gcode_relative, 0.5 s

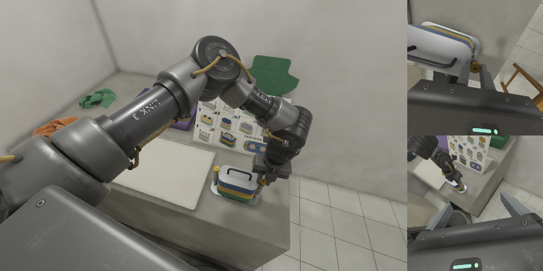R 433 -313 426, 45 55 -71, 77 -63 0, 110. L 499 -28 138, 0 0 -100, 20 -98 0, 22. Base. Camera 123 34 710, 62 29 -73, 43 -90 0

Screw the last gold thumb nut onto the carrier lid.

T2 G91 G1 X-0.4 Y0.9 Z-0.1 A0.0 B0.0 C-59.2 S16.5
